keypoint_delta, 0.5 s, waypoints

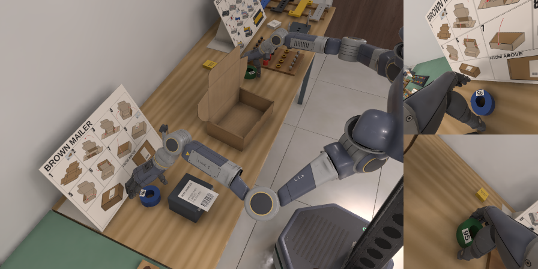R 210 1046 1354, 0 100 0, -94 0 34, 81, tips 15 -2 125, 21 91 126, 4 96 125, -12 97 122, -27 94 108. L -199 984 666, -1 100 0, 97 1 25, 96, tips 15 12 123, 21 -106 124, 4 -106 125, -13 -107 122, -28 -105 102. Base. Camera 1063, -1 74 67, 100 2 0

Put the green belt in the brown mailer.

R500500500475500509525500491t500516500i500492500m500491500r500486500l500491502 Lt500500501i500500500m500500501l500500500 B500500500
